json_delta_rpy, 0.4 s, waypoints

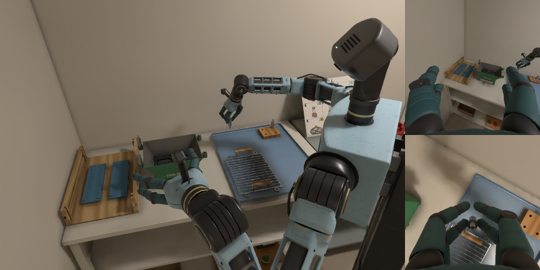R 634 -337 189, 39 -11 -92, -27 -96 0, 5, tips 19 -11 130, 19 10 129, -19 15 131, -19 -15 131. L 368 393 490, 88 -43 -21, -43 -90 6, 112, tips 19 66 131, 19 -66 131, -19 -66 131, -19 66 131. Base. Camera 13 743 897, 49 -68 -54, -83 -55 -6

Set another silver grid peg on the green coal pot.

{"right": {"position": {"x": 44.8, "y": 130.4, "z": 42.9}, "rotation": {"roll": -0.1, "pitch": -0.7, "yaw": 11.5}, "thumb": {"thumb_x": 0.0, "thumb_y": -0.7, "thumb_z": 0.0}, "index": {"index_x": 0.0, "index_y": -0.3, "index_z": -0.1}, "middle": {"middle_x": 0.0, "middle_y": -5.6, "middle_z": -1.6}, "ring": {"ring_x": 0.0, "ring_y": 5.5, "ring_z": -1.6}}, "left": {"position": {"x": -0.2, "y": 0.5, "z": -0.1}}}
